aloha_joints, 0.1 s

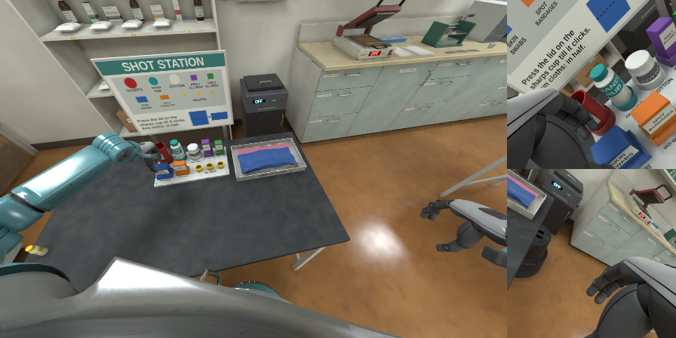R joints 12 111 -35 139 39 -37 75, 357 -377 203, 0 0 -100, 100 -1 0, 62, tips 15 8 124, 21 86 125, 4 85 125. L joints 9 61 -12 100 33 -60 46, 469 493 95, 1 3 -100, -91 -42 -2, 47, tips 15 -16 124, 21 -78 125, 4 -77 125. Torso joints 359. Base. Camera 125 17 610, 61 14 -78, 22 -98 0
[0.155, 1.068, -0.207, 1.738, 0.577, -1.047, 0.807, 0.49, 0.015, -0.016, 0.124, 0.021, -0.078, 0.125, 0.004, -0.077, 0.125, 0.208, 1.936, -0.606, 2.428, 0.687, -0.640, 1.313, 0.65, 0.015, 0.008, 0.124, 0.021, 0.086, 0.125, 0.004, 0.085, 0.125, 0.359, 0.000, 0.000, 0.000]

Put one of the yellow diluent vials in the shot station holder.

[-0.017, 1.152, -0.089, 1.808, 0.604, -1.026, 0.899, 0.49, 0.015, -0.016, 0.124, 0.021, -0.077, 0.125, 0.004, -0.077, 0.125, 0.208, 1.936, -0.606, 2.428, 0.686, -0.641, 1.313, 0.65, 0.015, 0.008, 0.124, 0.021, 0.085, 0.125, 0.004, 0.085, 0.126, 0.359, 0.000, 0.000, 0.000]
